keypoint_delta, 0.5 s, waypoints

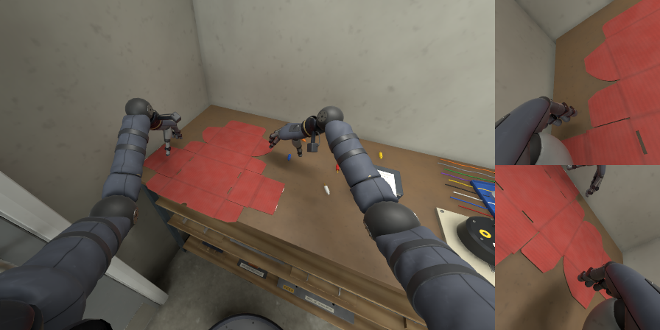R 149 482 567, 4 97 25, -91 -7 40, 96, tips 15 -12 123, 21 106 124, 4 106 125, -13 107 121, -28 101 104. L -302 489 608, -1 100 -7, -11 -7 -99, 96, tips 15 12 123, 21 -106 124, 4 -106 125, -13 -107 122, -28 -104 102. Base. Head 8 45. Camera 1367, 0 71 71, 100 0 0

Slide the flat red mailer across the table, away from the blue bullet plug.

R464511461410526505470443558t500500500i500500500m500500500r500500500l499503498 L499500500502501499502501499 B500500500
